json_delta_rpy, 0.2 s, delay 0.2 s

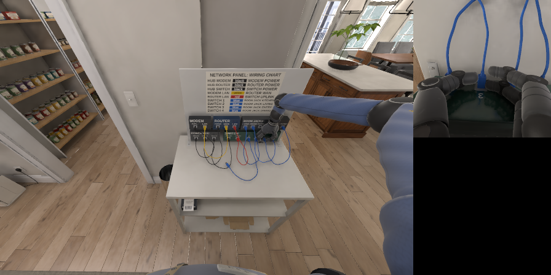R 912 -451 80, 9 0 -100, -2 100 -1, 15, tips 0 -19 158, 15 20 160, -15 17 159. Base. Head 0 42. Camera 142 -8 820, 74 0 -67, 0 -100 0

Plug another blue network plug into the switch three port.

{"arm": {"position": {"x": -10.1, "y": 1.2, "z": 13.5}, "grip": 0.18, "thumb": {"thumb_x": 0.0, "thumb_y": -3.6, "thumb_z": 0.7}, "index": {"index_x": 0.0, "index_y": 2.5, "index_z": 0.1}, "middle": {"middle_x": 0.0, "middle_y": 3.5, "middle_z": 0.6}}}
